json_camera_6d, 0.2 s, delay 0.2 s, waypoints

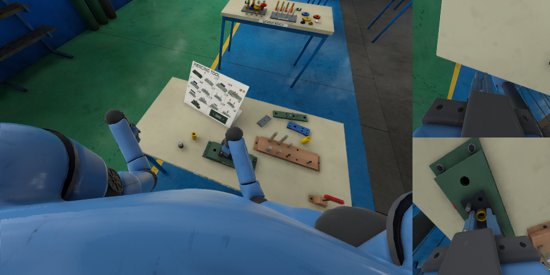R 127 90 827, 0 46 89, 59 -71 38, 25. L -413 15 820, 0 47 88, 98 16 -8, 5. Base. Camera 832, 0 -47 -88
{"right": {"position": [0.127, 0.090, 0.827], "rotation": [-0.805, -0.527, 0.271, 0.593, -0.712, 0.375], "gripper": 0.025}, "left": {"position": [-0.413, 0.015, 0.820], "rotation": [0.178, -0.867, 0.465, 0.984, 0.157, -0.084], "gripper": 0.005}, "base": [0.000, 0.000, 0.000]}

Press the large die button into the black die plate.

{"right": {"position": [0.127, 0.090, 0.828], "rotation": [-0.803, -0.526, 0.280, 0.596, -0.706, 0.382], "gripper": 0.035}, "left": {"position": [-0.413, 0.014, 0.821], "rotation": [0.178, -0.866, 0.467, 0.984, 0.158, -0.083], "gripper": 0.008}, "base": [0.000, 0.000, 0.000]}
